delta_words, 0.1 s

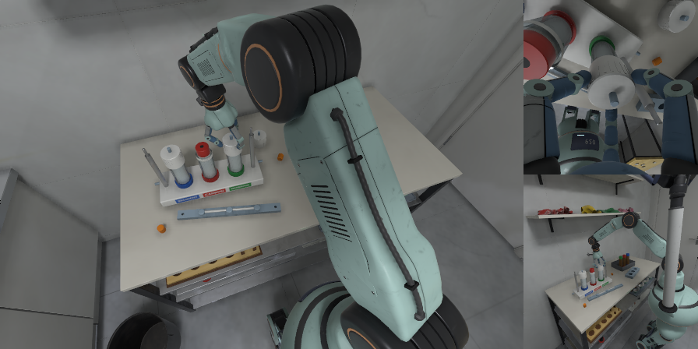R -97 544 514, 17 98 4, 95 -17 25, 56, tips 0 -35 145, 32 19 147, -31 19 146. Base. Head -19 55. Camera 747, 0 82 57, 100 0 0

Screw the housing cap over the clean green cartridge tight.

R down 1 ccw 6 tipright 1 open 6t500496500i504501500m497503500 B500500500
